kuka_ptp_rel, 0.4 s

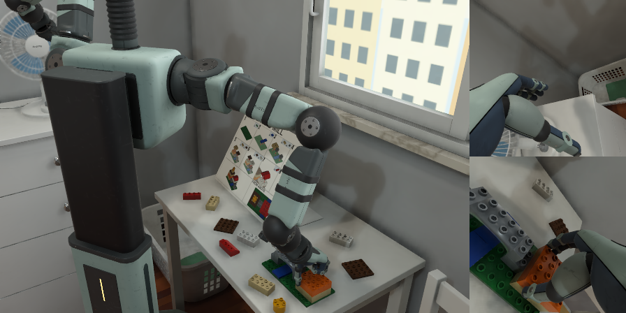R joints 104 103 -38 102 -64 20 -86, 55 -488 41, 2 1 -100, 83 -55 1, 57, tips 12 4 104, 19 74 105, 5 74 104, -8 36 47. L joints 157 -2 -95 132 -73 -26 -46, 275 430 465, 0 0 -100, -100 0 0, 81, tips 13 10 103, 18 -89 104, 3 -90 105, -11 -90 102. Torso joints 801. Base. Camera -792 -671 792, 82 38 -43, 41 -91 -1

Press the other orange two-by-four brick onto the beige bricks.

R: PTP_REL {A1 -2.18, A2 -1.98, A3 -0.27, A4 2.02, A5 -2.69, A6 0.91, A7 -0.11}
R: GRIP(45.7)
R: SET_thumb({thumb_x -3.0, thumb_y -40.0, thumb_z 9.4})
R: SET_index({index_x 0.4, index_y 19.4, index_z 1.5})
R: SET_middle({middle_x -0.3, middle_y 19.8, middle_z 4.2})
L: PTP_REL {A1 0.03, A2 0.43, A3 0.01, A4 -0.25, A5 0.02, A6 0.03, A7 -0.11}
